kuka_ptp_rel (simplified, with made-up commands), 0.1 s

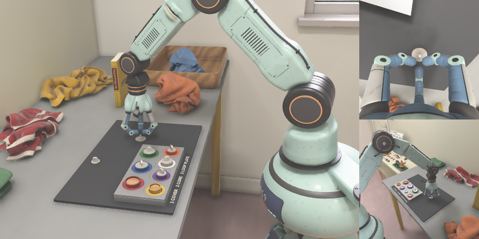R joints 37 32 98 7 44 -3, 399 -313 30, 0 0 -100, 78 -63 0, 15, tips 0 -15 133, 14 8 132, -13 8 132. Torso joints 279. Base. Camera 484 840 633, -17 -88 -44, -98 20 -3

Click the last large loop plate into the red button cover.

PTP_REL {A1 0.01, A2 0.30, A3 0.10, A4 0.06, A5 -0.41, A6 -0.08}
GRIP(15.0)
